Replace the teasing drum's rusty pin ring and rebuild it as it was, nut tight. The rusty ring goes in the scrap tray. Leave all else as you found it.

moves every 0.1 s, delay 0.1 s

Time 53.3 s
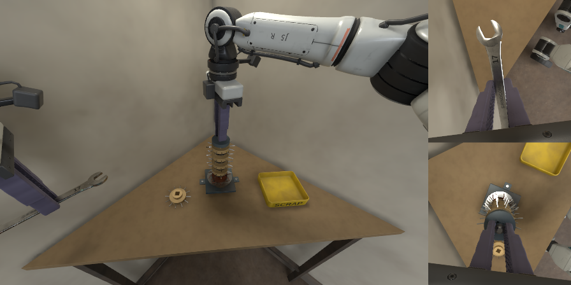C540 R510574344500600500536500407016e573513304 L423575291501600500570500429017e374514234

R500499500500444500500
R500499500500444500500
R500499501500443500500
R500499501500443500500e499502501
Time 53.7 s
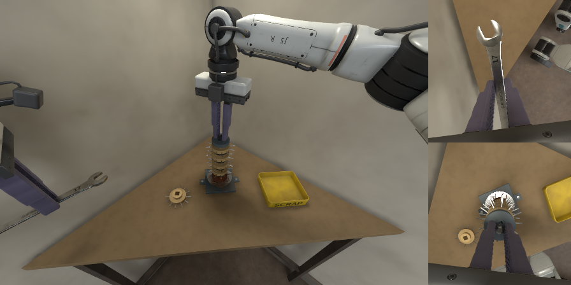C540 R510574344500600500593500464016e574516305 L423575291501600500570500429017e374514234

R500499501500443500500
R500499501500443500500
R499499501500444500500
R499499501500444500500
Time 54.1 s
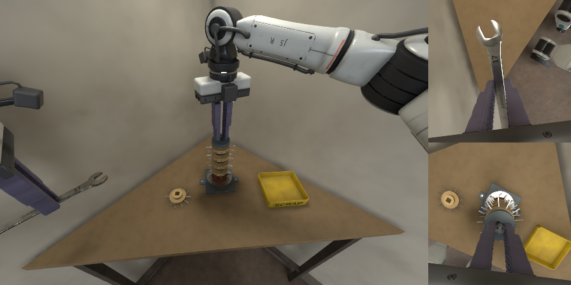C540 R510574344500600500588500548016e574518306 L423575291501600500570500429017e374514234

R499499501500443500500
R499499501500443500500
R499499500500443501500
R499499500500443501500
